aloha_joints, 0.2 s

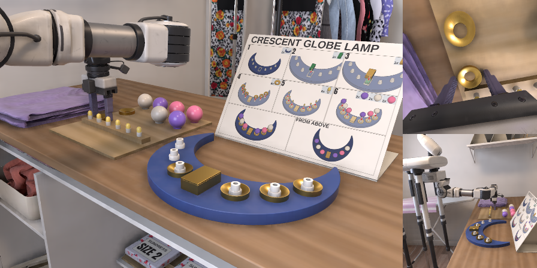R joints 10 84 -93 96 -96 88 85, 656 329 21, 0 0 -100, 3 -100 0, 62. Torso joints 618. Base. Camera 72 -578 337, 71 61 -34, 66 -75 1
[0.175, 1.474, -1.620, 1.679, -1.672, 1.534, 1.482, 0.56, 0.618, 0.000, 0.000, 0.000]

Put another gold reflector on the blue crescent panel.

[0.175, 1.474, -1.620, 1.679, -1.671, 1.534, 1.482, 0.20, 0.618, 0.000, 0.000, 0.000]
